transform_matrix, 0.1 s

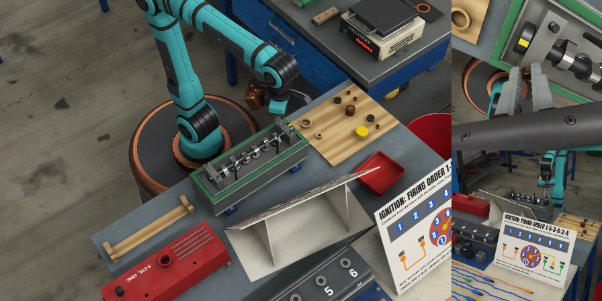R 492 58 162, 0 0 -100, 61 -80 0, 12. Camera 1324 -681 1553, -49 31 -81, 61 79 -7
matrix: 0.795 0.607 -0.003 0.492 0.607 -0.795 0.001 0.058 -0.002 -0.002 -1.000 0.162; gripper: 0.012

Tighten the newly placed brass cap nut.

matrix: 0.792 0.610 -0.002 0.492 0.610 -0.792 0.000 0.057 -0.002 -0.002 -1.000 0.162; gripper: 0.000
